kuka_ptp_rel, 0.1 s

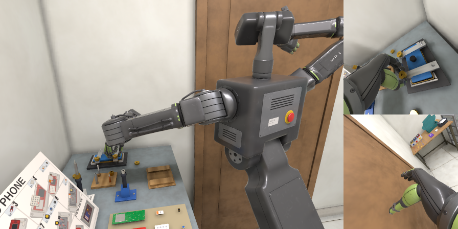R joints 34 144 30 141 -81 115 15, 217 -383 585, 82 -55 -15, -57 -80 -20, 96, tips 15 -12 123, 21 106 124, 4 106 125, -13 107 122, -28 104 102. L joints 63 56 -76 90 41 -97 113, 499 434 62, -1 1 -100, -18 -98 0, 21, tips 15 -29 124, 24 -65 126, 6 -65 126, -10 -41 66, -21 -39 59. Torso joints 432. Base. Camera -446 625 578, 83 -46 -32, -49 -87 -2

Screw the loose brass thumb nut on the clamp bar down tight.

L: PTP_REL {A1 -0.84, A2 3.60, A3 -0.33, A4 2.95, A5 -0.94, A6 7.83, A7 -8.42}
L: GRIP(3.8)
L: SET_thumb({thumb_x 0.2, thumb_y -4.0, thumb_z -1.7})
L: SET_index({index_x -0.3, index_y 2.1, index_z -0.7})
L: SET_middle({middle_x 0.0, middle_y 1.9, middle_z -1.0})
L: SET_ring({ring_x 0.0, ring_y 0.0, ring_z -1.5})
L: SET_little({little_x -0.2, little_y 0.0, little_z -1.1})
